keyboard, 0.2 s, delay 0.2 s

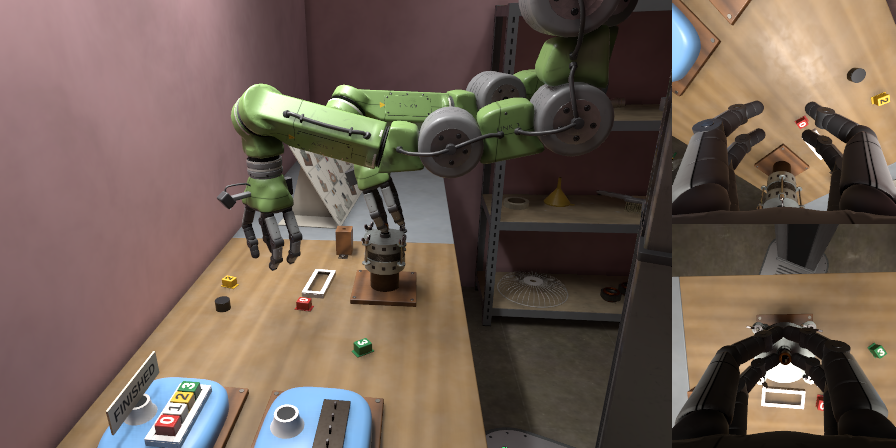R 103 399 1000, 34 94 -5, -14 0 -99, 0, tips 18 -7 146, 18 6 145, -18 15 146, -18 -13 146. L -128 388 833, 0 100 0, -61 0 79, 46, tips 19 31 147, 18 -31 147, -18 -31 147, -18 31 147. Base. Camera 563, -1 37 93, 100 4 0

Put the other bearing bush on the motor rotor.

R> f1
